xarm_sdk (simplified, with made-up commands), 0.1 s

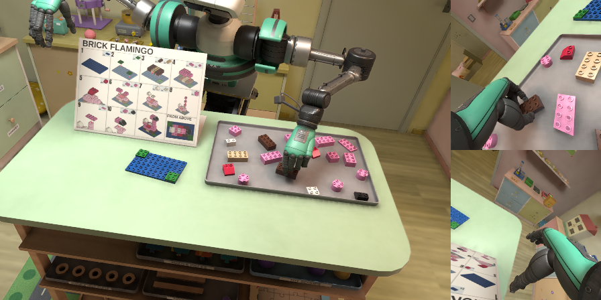R 497 -359 1106, 0 0 -100, 100 0 0, 96, tips 15 -12 123, 21 106 124, 4 106 125, -13 107 122, -28 104 102. L 503 365 832, -1 1 -100, -99 14 1, 14, tips 15 -26 124, 15 -66 125, 6 -44 69, -10 -40 61, -21 -40 55. Base. Camera 1286 357 1499, -75 -18 -63, -29 95 7
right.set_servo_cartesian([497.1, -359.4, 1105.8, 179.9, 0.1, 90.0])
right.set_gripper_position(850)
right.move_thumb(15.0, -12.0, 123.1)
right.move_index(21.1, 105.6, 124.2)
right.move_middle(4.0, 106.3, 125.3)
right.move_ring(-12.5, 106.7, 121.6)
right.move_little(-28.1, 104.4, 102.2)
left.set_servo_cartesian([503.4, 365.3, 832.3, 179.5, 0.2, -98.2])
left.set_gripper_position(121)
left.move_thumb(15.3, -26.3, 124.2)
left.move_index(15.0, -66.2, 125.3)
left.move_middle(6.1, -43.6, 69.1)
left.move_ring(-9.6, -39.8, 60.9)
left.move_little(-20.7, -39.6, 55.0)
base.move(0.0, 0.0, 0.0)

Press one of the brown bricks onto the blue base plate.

right.set_servo_cartesian([497.0, -359.5, 1105.8, 180.0, 0.1, 90.0])
right.move_thumb(14.9, -12.0, 123.1)
left.set_servo_cartesian([508.8, 346.1, 856.8, 179.6, 0.2, -102.2])
left.set_gripper_position(0)
left.move_thumb(18.2, -57.9, 112.2)
left.move_index(20.8, -34.2, 111.3)
left.move_middle(6.1, -43.6, 67.1)
left.move_ring(-9.7, -39.8, 58.8)
left.move_little(-20.7, -39.3, 53.6)
